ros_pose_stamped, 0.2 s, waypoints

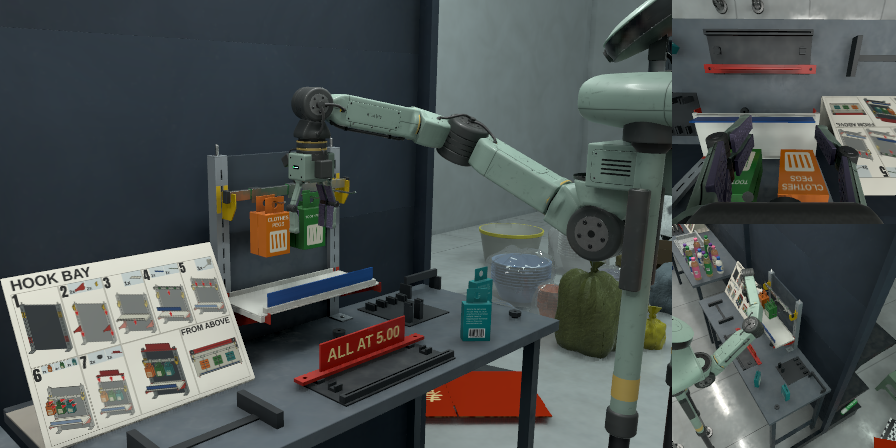R 690 356 306, 2 0 -100, 0 100 0, 78. Base. Camera -335 1269 575, 71 -68 -19, -69 -72 0
pose: {position: {x: 0.6898, y: 0.3564, z: 0.3064}, orientation: {x: 0.002, y: 1.000, z: 0.001, w: 0.008}}
gripper: {position: 0.0781}
base: {forward: 0.0000, left: 0.0000, turn_left: 0.000}

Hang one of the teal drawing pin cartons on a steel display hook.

pose: {position: {x: 0.6666, y: 0.3056, z: 0.2994}, orientation: {x: 0.007, y: 1.000, z: 0.001, w: 0.002}}
